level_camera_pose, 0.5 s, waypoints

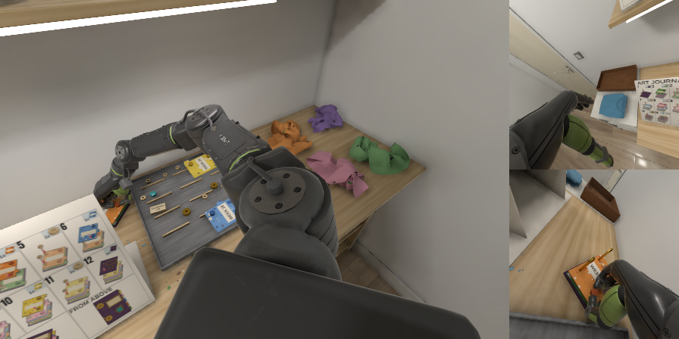R -447 604 439, -2 100 -1, -94 -2 -34, 6, tips 18 32 107, 18 60 108, 7 45 63, -10 43 57, -22 41 52. L -515 96 -174, 0 100 0, 97 0 -26, 96, tips 15 12 123, 21 -106 124, 4 -106 125, -13 -107 122, -28 -104 102. Base. Head -75 45. Camera 621, 0 70 71, 100 0 0
R388651360498600499406498466006t500500500i500500500m500500500r500500500l500500500 L371524207500600500597500474096t500500500i500500500m500500500r500500500l500500500 B500500500 E500500

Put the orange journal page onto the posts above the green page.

R388652360498600499406498466015t500494500i500505500r500501500
